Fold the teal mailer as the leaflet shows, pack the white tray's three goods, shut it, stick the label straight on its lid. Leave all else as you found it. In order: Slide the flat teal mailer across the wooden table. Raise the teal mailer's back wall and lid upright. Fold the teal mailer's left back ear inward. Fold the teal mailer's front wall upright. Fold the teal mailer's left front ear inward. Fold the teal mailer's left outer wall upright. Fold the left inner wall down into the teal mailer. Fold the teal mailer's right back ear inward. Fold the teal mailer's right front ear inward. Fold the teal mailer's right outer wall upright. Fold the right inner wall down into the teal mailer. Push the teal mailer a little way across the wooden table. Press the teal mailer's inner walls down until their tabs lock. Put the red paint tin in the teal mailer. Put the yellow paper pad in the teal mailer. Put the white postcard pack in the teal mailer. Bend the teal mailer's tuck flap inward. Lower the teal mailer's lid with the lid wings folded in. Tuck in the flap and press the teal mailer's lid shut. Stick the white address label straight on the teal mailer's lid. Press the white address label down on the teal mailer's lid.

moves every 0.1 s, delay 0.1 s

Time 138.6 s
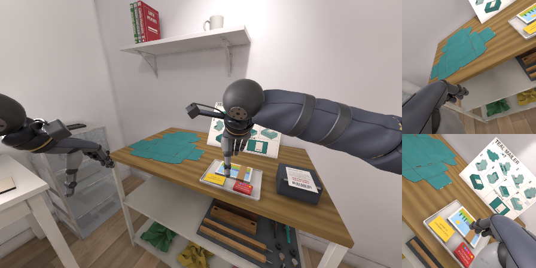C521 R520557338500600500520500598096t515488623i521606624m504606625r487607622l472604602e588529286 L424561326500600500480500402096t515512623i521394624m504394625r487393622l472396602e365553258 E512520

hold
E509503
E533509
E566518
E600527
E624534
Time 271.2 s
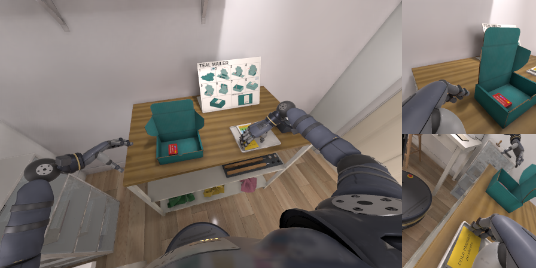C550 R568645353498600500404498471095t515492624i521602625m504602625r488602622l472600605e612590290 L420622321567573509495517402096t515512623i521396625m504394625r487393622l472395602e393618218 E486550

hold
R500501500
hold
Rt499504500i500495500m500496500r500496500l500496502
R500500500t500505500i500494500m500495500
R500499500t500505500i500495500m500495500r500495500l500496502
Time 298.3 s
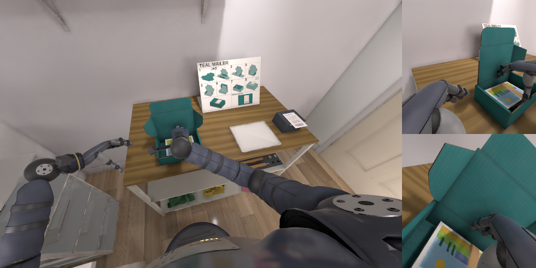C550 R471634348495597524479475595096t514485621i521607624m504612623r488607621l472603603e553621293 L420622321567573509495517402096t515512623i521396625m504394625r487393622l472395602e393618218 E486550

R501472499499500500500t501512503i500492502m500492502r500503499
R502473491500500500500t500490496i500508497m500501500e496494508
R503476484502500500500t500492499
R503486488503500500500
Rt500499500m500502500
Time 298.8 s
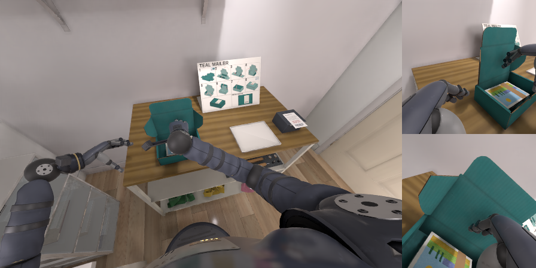C550 R472620344494596527479473594096t515482620i520602625m504607624r487609621l471606600e550619296 L420622321567573509495517402096t515512623i521396625m504394625r487393622l472395602e393618218 E486550

Rt500504501
Rt500503501i501506498
R501495500500500501500t500510504i501497501m500495501r500495501l501497502 L501499502t500497501i500504501m500504500r500504500l500503502
R504473501502498503500t500516503i500488501m500487501r500487501l501492505 L502496509502502498500t500489501i500512500m500512500r500512500l500509505
R508449503503495504500t500512502i500489501 L504493517505503495500t500489501i500510500m500512500
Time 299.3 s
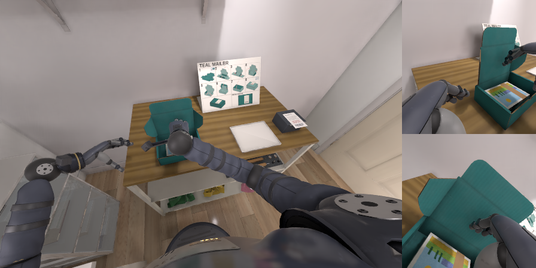C550 R472618344493596528479471594096t515489623i521603625m504606625r488606621l472605601e550619296 L420622322568573509495517402096t515510624i521400626m504396625r487396622l472397603e393618218 E486550

R507441505504495504500t500509500i500490499m500488500r500488500e496482522 L505491522506503494500t500488500i500507499m500512500r500510499l500509504
R505445507503496504500t500510499i500491499m500488500r500488500l500497502e494478524 L505491523506503494500t499489500i500509499m500512500r500511500l500510503
R501449513502497505500t500511500i500488500m500488500r500488500e498469531 L504491522506503494500t500488500i500511500m500512500r500511500l500510502
R497453519501498505500t500511500i500487500m500488500r500488500l500494502e504459537 L504490522506503494500t500498500i500499500m500502500r500506500l500505501
R495469526500499503500t500511500i500487500m500488500r500488500l500489503e510460532 L505490522505503494500t501489499i500503500m500502499r500506500l500505500
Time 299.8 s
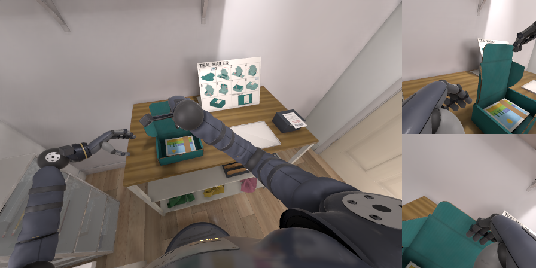C550 R474589349483593532475464590061t515508624i521583625m504585625r488585622l472597606e549608308 L423617333576564512491529405059t515491625i521417625m504416625r487415622l472414609e396619230 E486550

R493486531t500510500i500488500m500488500r500488500l500488502e508472520 L505491522505503494500t500498500i500504500m500504500r500503500l500504500
R492497534500500501500t500509500i500488500m500488500r500488500l500489500e502485510 L504492522506503494500t500496500i500504500m500505500r500504500
R491501532t500509500i500493500m500488500r500488500 L504491522506503494500t500497500i500502500m500501500
R493503523t500509500i500495500m500495500r500495500l500491499 L504491522506503494500t501482497i500508499m500503499
R497505513t500506500i500499500m500498500r500496500l500488500 L504491522506503494500t499500500i500502500m500501500
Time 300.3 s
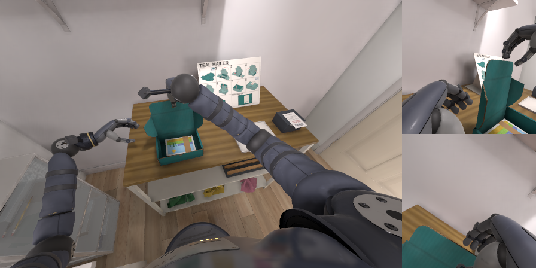C550 R470583365481593532475464590028t515523625i521566625m504566625r488566622l473579609e550595318 L426612345583554513489539409050t516484624i521419626m504419625r487420622l472418609e401619243 E486550

R499509506t500507498i500494499m500497499l500489500 L505491521506503494500t499505500
R500512503t500502500i500499500m500498500l500498500 L505491521505503494500t499509501
R500510501t500508498i500496499m500498499l500498500 L505491522505503494500
Rt502519494i500491497m500495498l500498500 L504492521505503494500
R500501500t500502500i500499500m500499500 L502495513504502496500
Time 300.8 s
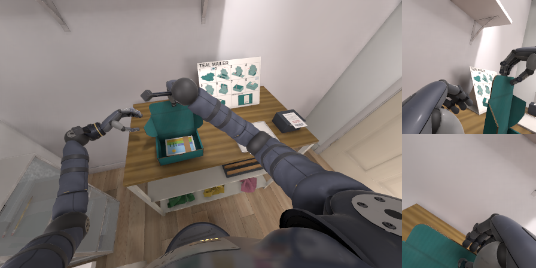C550 R469588367481593532475464590015t515533623i521561625m504563625r488564622l473568609e551596317 L428607357590542513489550414050t515485624i521421626m504420625r487420622l472418609e406616257 E486550

Rt501506499i500497500m500497500
R500500499t499488504i500507502m500503502
Rt499491502i500505501m500502501
Rt499492502
hold
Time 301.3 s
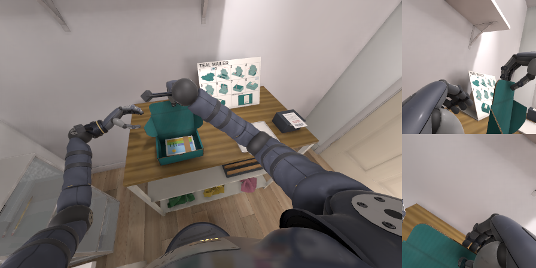C550 R469588367481593532475464590017t515531624i521563625m504563625r488564622l473566609e551597317 L429606359591540513489552415050t515485624i521421626m504420625r487420622l472418609e407614261 E486550

Rt500505500i500495500m500495500r500495500l500495500
Rt500506500i500495500
Rt500506500i500495500m500494500r500495500l500495500
Rt500505500i500495500m500494500r500495500l500495500
Rt500505500i500495500m500494500r500495500l500495500
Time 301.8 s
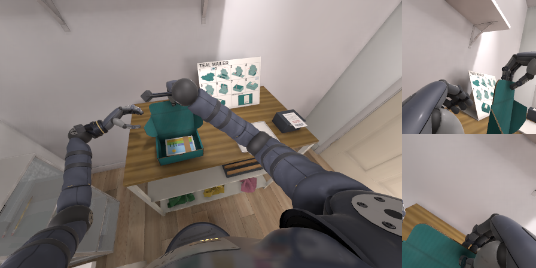C550 R469588367481593532475464590007t515536625i521558625m504558626r488559622l472561609e551597317 L429606359591540513489552415050t515485624i521421626m504420625r487420622l472418609e407614261 E486550

Rt500505500i500495500m500494500r500495500l500495500
Rt500501500i500494500r500495500l500498500
Rt500505498i500498499m500499499r500494500
Rt501510496i500497498m501499498r500496499
Rt501515494i499496497m501498498r500498499l500499500
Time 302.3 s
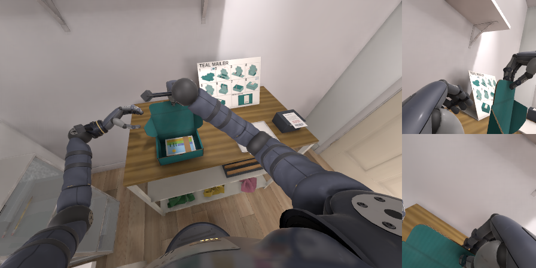C550 R469588367481593532475464590001t515537625i521553626m504553626r487552623l472556609e551597317 L429606359591540513489552415050t515485624i521421626m504420625r487420622l472418609e407614261 E486550

R501501498502500501500t501514495r501497499
R502500495505500502500t501512496r501497499
R503501490511501503500l501498499
R504502485517501505500r500496498
R506504479520500506500
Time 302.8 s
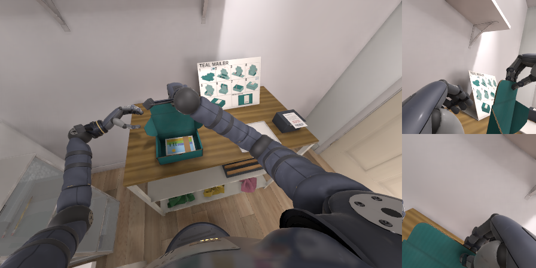C550 R470588365478588543477453585000t515539624i521554625m504553625r487552623l472556609e554599315 L429606359591540513489552415050t515485624i521421626m504420625r487420622l472418609e407614261 E486550

R507507475520500506500e524521481
R507511475519501506500e523520479
R506514479519501506500
R505518484517500505500
R503522488514500504500
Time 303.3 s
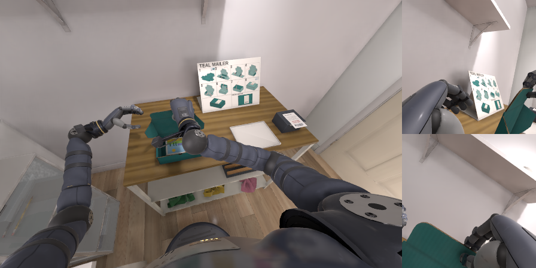C550 R473591354470564571483423562000t515540624i521555625m504553625r487553622l472557609e565610306 L429606359591540513489552415050t515485624i521421626m504420625r487420622l472418609e407615261 E486550

R502525493511501503500
R501528498508501502500t500507498i500493497m500495498r502494497 L500501502
R500526502504501501500t501507498i500493498m500495498r502495498l500498500
R500518504501500501500
Rt501510496i500495498r500497499
